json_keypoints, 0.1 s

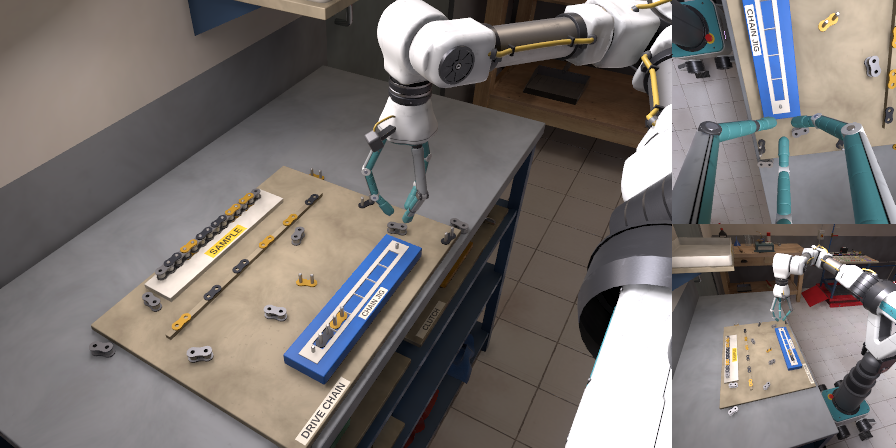R 416 -338 107, 1 1 -100, 79 -61 0, 24, tips 0 -18 199, 16 9 200, -16 9 200. Base. Camera 104 314 694, 43 -63 -65, -84 -54 -3
{"arm": {"points": [415.2, -338.3, 226.7, 398.6, -324.4, 106.7, 433.1, -350.9, 106.7], "thumb": [0.0, -18.1, 199.3], "index": [15.9, 8.7, 199.8], "middle": [-16.0, 8.9, 199.9]}, "base": [0.0, 0.0, 0.000]}

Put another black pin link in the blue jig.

{"arm": {"points": [412.0, -348.6, 224.4, 395.2, -334.8, 104.5, 429.2, -361.9, 104.4], "thumb": [0.0, -18.0, 199.2], "index": [15.9, 8.8, 199.7], "middle": [-16.5, 9.2, 199.9]}, "base": [0.0, 0.1, 0.000]}
